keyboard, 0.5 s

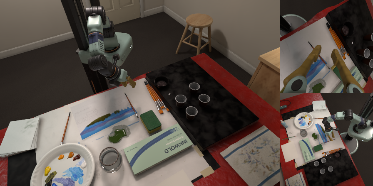R -93 601 596, 40 86 34, 87 -23 -43, 31. Camera 721, -5 75 66, 100 7 0

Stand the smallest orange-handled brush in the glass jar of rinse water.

> a5 f40 s20 k21 q31 j11 x5
